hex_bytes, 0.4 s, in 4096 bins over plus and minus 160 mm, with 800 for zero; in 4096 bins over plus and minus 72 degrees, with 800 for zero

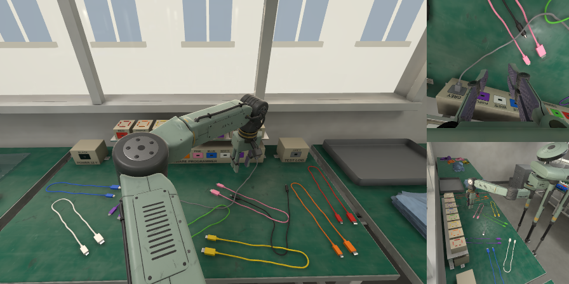R 105 476 589, -5 99 14, -93 0 -36, 40. Base. Camera 568, 0 54 84, 100 0 0

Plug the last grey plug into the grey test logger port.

9C4C877EB787823488AAC800800800
